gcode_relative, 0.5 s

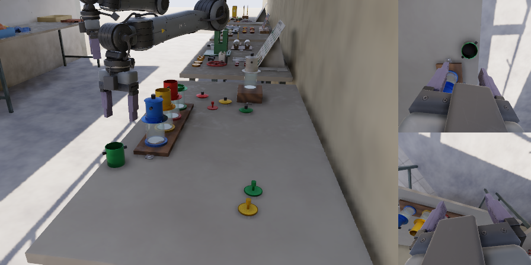R 464 6 241, 0 0 -100, 0 -100 0, 94. L 445 439 145, 5 5 -100, 74 -67 0, 72. Base. Camera 544 1311 469, -33 -85 -41, -93 36 0

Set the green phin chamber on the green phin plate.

T2 G91 G1 X26.1 Y12.4 Z-49.6 A-2.9 B2.7 C-3.9 S71.9
